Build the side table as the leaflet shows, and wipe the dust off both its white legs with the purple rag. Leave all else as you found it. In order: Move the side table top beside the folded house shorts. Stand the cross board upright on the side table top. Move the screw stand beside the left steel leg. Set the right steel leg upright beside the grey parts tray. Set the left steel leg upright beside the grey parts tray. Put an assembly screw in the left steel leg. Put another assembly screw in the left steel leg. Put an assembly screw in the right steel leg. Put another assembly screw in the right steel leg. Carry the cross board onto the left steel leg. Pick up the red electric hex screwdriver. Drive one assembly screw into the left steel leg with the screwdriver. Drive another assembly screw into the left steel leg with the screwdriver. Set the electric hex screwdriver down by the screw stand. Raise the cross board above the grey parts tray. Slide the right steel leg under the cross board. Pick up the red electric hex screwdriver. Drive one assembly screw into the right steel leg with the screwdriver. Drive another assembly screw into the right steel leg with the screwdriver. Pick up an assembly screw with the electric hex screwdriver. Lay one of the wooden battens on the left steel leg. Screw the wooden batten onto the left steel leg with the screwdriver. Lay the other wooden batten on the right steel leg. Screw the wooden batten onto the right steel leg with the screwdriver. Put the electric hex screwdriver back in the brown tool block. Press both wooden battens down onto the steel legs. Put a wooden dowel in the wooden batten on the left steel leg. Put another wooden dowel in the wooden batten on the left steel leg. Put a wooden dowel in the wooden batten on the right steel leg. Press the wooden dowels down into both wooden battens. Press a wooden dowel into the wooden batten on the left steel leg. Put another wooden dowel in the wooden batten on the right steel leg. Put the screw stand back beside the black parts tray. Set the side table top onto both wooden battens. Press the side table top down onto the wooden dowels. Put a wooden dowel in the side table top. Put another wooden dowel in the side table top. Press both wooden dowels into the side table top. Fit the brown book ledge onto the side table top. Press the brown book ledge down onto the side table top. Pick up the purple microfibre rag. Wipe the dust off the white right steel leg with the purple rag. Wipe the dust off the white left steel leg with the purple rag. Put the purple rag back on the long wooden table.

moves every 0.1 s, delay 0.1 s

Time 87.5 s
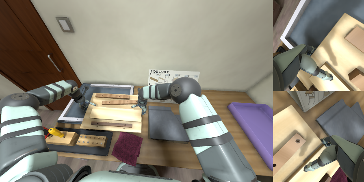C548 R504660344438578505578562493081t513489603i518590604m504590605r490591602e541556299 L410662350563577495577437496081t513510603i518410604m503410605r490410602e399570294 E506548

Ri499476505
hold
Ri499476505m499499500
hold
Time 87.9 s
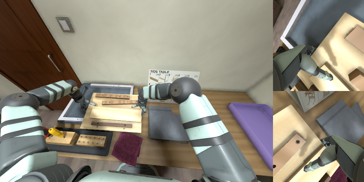C548 R504660344438578505578562493081t513489603i518590604m504590606r490591602e541556299 L410662350563577495577437496081t513510603i518410604m503410605r490410602e399570294 E506548

Li499525505
hold
Rr500489502
hold
Rm500500499 Li499526505
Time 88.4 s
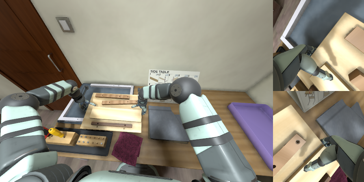C548 R504660344438578505578562493081t513489603i517589604m503589606r489590602e541556299 L410662350563577495577437496081t513510603i518410604m503410605r490410602e399570294 E506548

Rr500490501
hold
Lr500505501
hold
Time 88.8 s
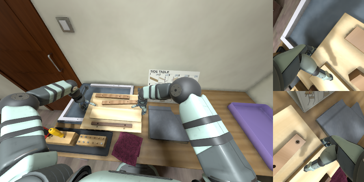C548 R504660344438578505578562493081t513489603i517589604m503590605r489590602e541556299 L410662350563577495577437496081t513510603i518410604m503410605r490410602e399570294 E506548

hold
Ri500476504r500490502
hold
Rm500500501 Li499526505r499505500
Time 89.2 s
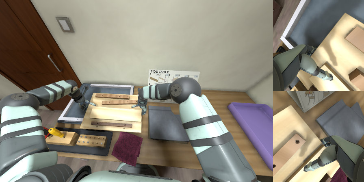C548 R504660344438578505578562493081t513489603i518589604m503590605r489590602e541556299 L410662350563577495577437496081t513510603i518410604m503410605r490410602e399570294 E506548

Ri500477504
Rr500490503
Lr500504501
hold
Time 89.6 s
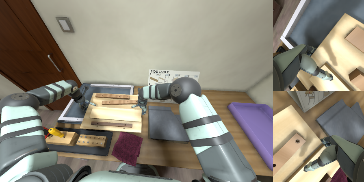C548 R504660344438578505578562493081t513489603i518589604m503590605r489591602e541556299 L410662350563577495577437496081t513510603i517411604m503410605r489411601e399570294 E506548

hold
Lr500504502
hold
Rr500488503
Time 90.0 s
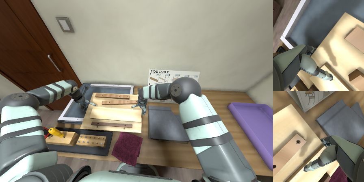C548 R504660344438578505578562493081t513489603i518589604m503590605r490591602e541556299 L410662350563577495577437496081t513510603i517411604m503410605r489410602e399570294 E506548

hold
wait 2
Rm500499499r500487502
Lr500505501
hold
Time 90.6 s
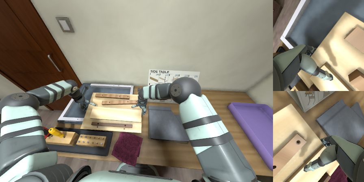C548 R504660344438578505578562493081t513489603i518589604m503590605r490591602e541556299 L410662350563577495577437496081t513510603i517411604m503410605r489409602e399570294 E506548

Ri499477504
Li500526504
hold
Rm500500501
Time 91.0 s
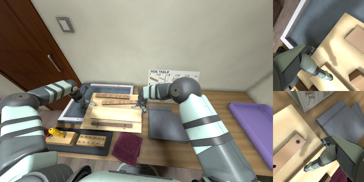C548 R504660344438578505578562493081t513489603i518589604m503590604r490590602e541556299 L410662350563577495577437496081t513510603i518412604m503410605r489410602e399570294 E506548

Ri500478504r500487503
Lr500506502
Ri500479504
hold
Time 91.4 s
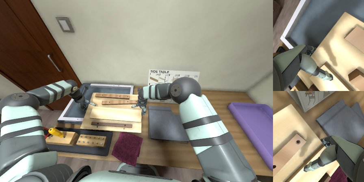C548 R504660344438578505578562493081t513489603i518589604m503590605r490590602e541556299 L410662350563577495577437496081t513510603i518411604m503410605r490409602e399570294 E506548

Li499525504
Ri499480504 Li499524504
Lr500507502
Ri500480504r500486502 Li500523504
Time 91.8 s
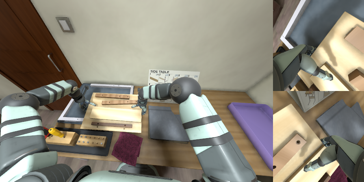C548 R504660344438578505578562493081t513489603i517589604m503590605r490591602e541556299 L410662350563577495577437496081t513510603i518411604m503410605r490409602e399570294 E506548

Ri500480504
Li499522504
Ri500481504
Li499522505r500508502
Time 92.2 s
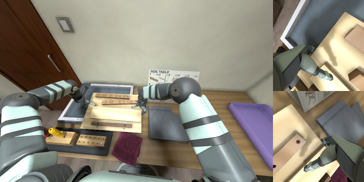C548 R504660344438578505578562493081t513489603i518589604m503590605r490590602e541556299 L410662350563577495577437496081t513510603i518411604m503410605r490409602e399570294 E506548

Ri500482504 Li499522505
Rr500486503 Li499522505
Ri500482504 Lr499508502
Ri500482504
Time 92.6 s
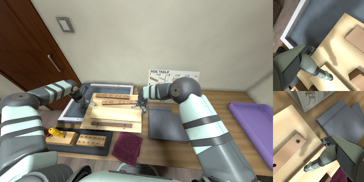C548 R504660344438578505578562493081t513489603i518590604m503590605r489591602e541556299 L410662350563577495577437496081t513510603i518410604m503410605r490410602e399570294 E506548

Rr500485503
Ri500482504 Li500522505
Ri500483504
Rr500484503 Lr500508501
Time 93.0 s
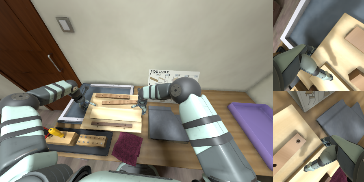C548 R504660344438578505578562493081t513489603i518590604m503590605r489591602e541556299 L410662350563577495577437495081t513510603i518410604m503410605r489410602e399570294 E506548

Ri500484504
R490495498m500499500 L512495500i500523505
R490496498 L512496500
R490500499r500483503 L512499500
R490502499i500484504m500498500 L513502500r500506502
